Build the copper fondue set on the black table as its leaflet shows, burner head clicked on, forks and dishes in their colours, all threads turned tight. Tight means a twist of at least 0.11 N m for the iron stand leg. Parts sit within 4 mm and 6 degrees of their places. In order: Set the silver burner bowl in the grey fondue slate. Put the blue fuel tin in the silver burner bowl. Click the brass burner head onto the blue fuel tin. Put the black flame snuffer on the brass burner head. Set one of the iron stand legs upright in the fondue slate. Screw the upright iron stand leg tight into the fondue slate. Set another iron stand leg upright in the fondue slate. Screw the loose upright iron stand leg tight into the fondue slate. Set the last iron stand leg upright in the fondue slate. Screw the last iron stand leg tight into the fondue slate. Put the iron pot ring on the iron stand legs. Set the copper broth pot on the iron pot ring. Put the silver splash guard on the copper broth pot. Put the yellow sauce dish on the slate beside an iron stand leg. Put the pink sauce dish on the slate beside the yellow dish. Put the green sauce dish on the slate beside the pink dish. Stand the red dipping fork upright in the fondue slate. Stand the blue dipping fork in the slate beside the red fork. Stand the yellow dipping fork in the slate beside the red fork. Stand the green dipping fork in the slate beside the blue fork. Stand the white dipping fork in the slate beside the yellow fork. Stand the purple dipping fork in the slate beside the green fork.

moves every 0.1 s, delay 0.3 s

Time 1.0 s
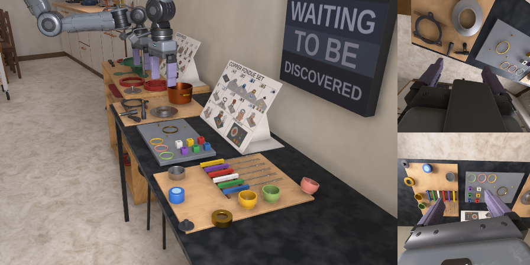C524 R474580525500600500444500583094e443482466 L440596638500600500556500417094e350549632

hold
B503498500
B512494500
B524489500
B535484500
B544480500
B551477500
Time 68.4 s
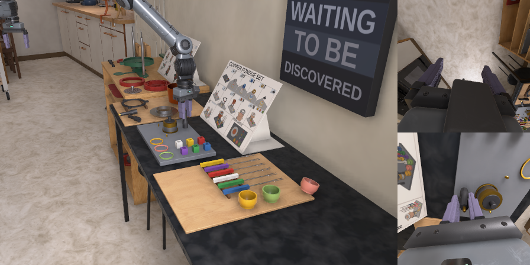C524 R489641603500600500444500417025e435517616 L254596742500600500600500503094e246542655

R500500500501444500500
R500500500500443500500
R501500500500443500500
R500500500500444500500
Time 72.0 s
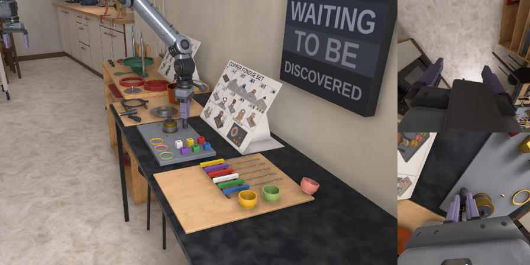C524 R488641603500600500446500416015e435518616 L253596742500600500600500503094e246542655

R501500500500520500500
R500500500500505500500
hold
hold
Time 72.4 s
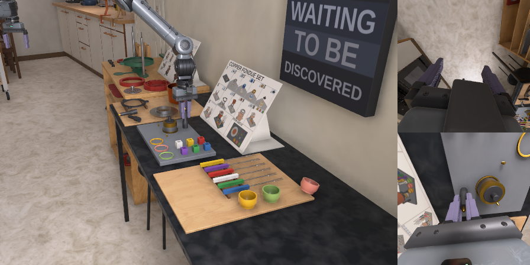C524 R488641603500600500408500461015e433522620 L254596742500600500600500503094e245542655

hold
R500500500500500500510
R500500500500500500509
hold
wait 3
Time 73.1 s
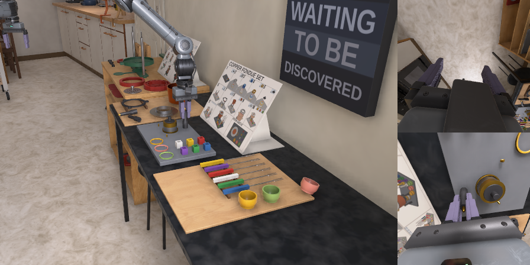C524 R488641603500600500407500462019e433522620 L254596742500600500600500503094e245542655

R501500500500487500500
R501500500500463500500
R500500500500448500500
R500500499500444500500
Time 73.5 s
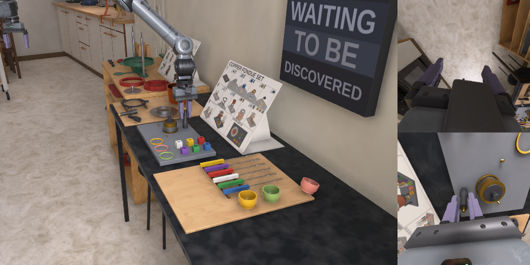C524 R488642603500600500411500455024e433522620 L254596742500600500600500503094e245542655

R500500500500444500500
R500500501500444500500
R500500500500443500500
R500500500501443500500
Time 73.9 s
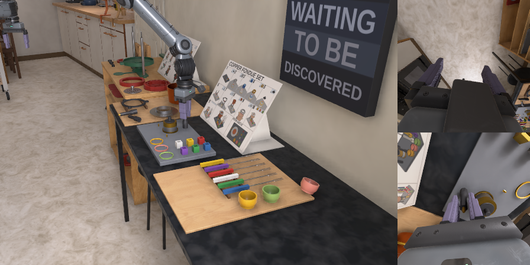C524 R488642603500600500473500404024e435517615 L254596742500600500600500503094e245542655

R500500500501444500500
R500500500500444500500
R500500500500444500500
R500500500500444500500
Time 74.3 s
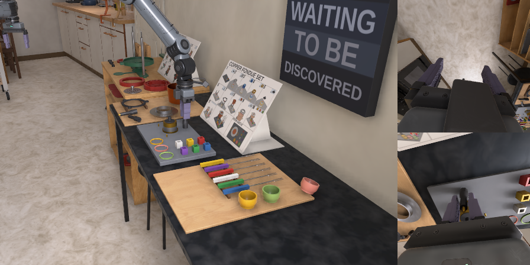C524 R488642603500600501557501418024e437514615 L254596742500600500600500503094e245542655

R500500500500443500500
R500500500500443500500
R500500501501444500500
R500500500501444500500
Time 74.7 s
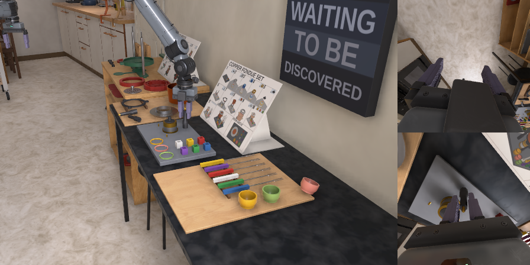C524 R488642603499600500600500491024e439512617 L254596742500600500600500503094e245542655

R500500500500444500500
R500500500500444500500
R500500500500456500484
R500500500500479500500
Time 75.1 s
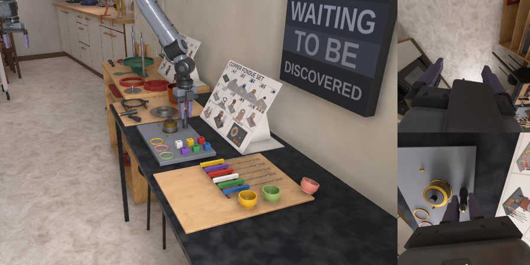C524 R488642603499600500571500570024e440512619 L254596742500600500600500503094e245542655

hold
hold
hold
hold
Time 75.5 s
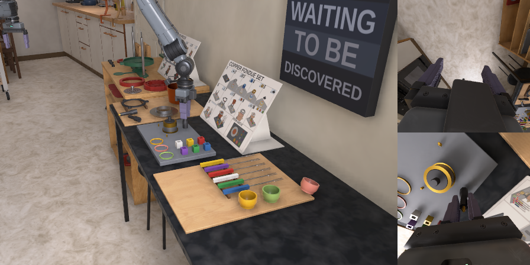C524 R488642603499600500538500593016e440512620 L254596742500600500600500503094e245542655

R500500500500514500500
R500500500500537500500
R500500500500552500500
R500500500500556500500
R500500500500556500500
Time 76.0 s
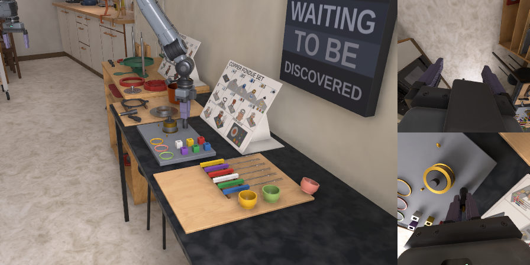C524 R488642603499600500553500585016e440512620 L254596742500600500600500503094e245542655

R500500500500556500500
R500500500500557500500
R500500501500557500500
R501500501500556500500
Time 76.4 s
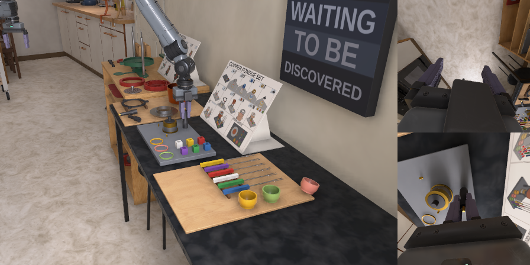C524 R488642603500600500599500516016e439512617 L254596742500600500600500503094e245542655

R501500500500556500500
R501501500500557500500
R501501500500557500500
R501501500500556500500
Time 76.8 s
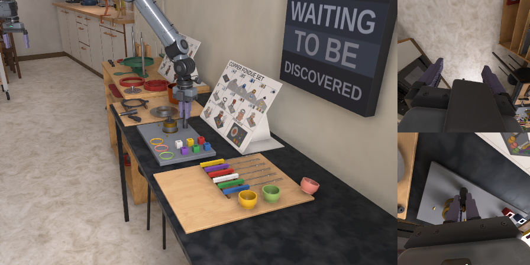C524 R488642603500600501576500435016e437513615 L254596742500600500600500503094e245542655

R501501500500556500500
R501501500500557500500
R501501500500557500500
R501500500500557500500
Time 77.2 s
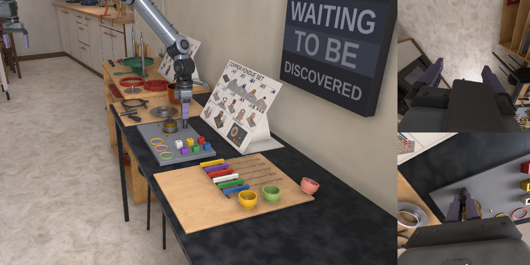C524 R488642603500600500499500400016e436516615 L253596742500600500600500503094e245542655

R501500499500556500500
R501501499500543500500
R501500499500521500500
hold
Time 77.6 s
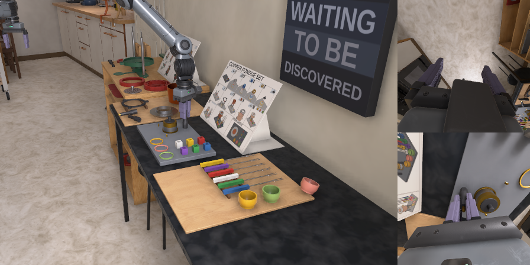C524 R488642603500600500422500437016e434521618 L254596742500600500600500503094e245542655

hold
hold
hold
R501500499500499499510
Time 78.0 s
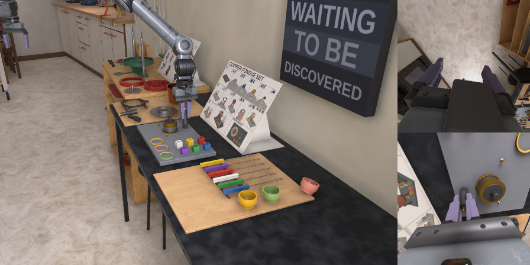C524 R488642603500600500407500463016e433523621 L254596742500600500600500503094e245542655

R501500499500499499509
hold
hold
hold
hold
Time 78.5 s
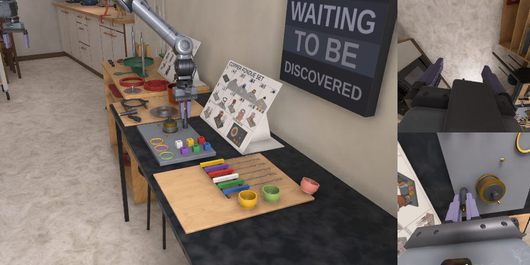C524 R488642603500600500407500462021e433522620 L254596742500600500600500503094e245542655

R500501501500488500500
R500501500500467500500
R500500500500453500500
R500499500500449500500
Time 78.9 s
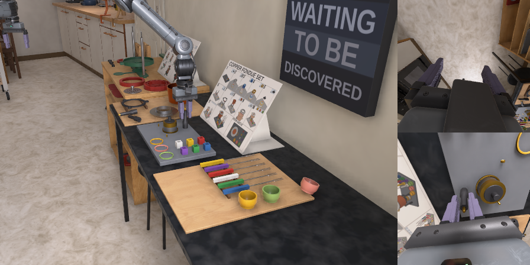C524 R488642603501600500408501460025e433522620 L254596742500600500600500503094e245542655

R500500500500449500500
R500501500500449500500
R500500500500449500500
R500500501500450500500
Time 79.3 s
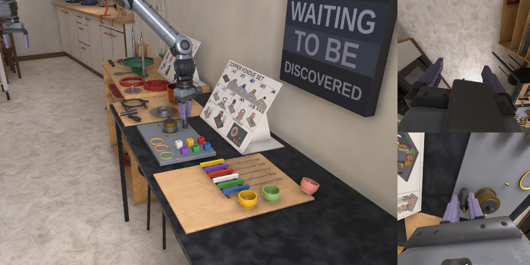C524 R488642603500600500456500410025e435518616 L254596742500600500600500503094e245542655

R501500500500450500500
R500500500500449500500
R500500500500449500500
R500500500500449500500
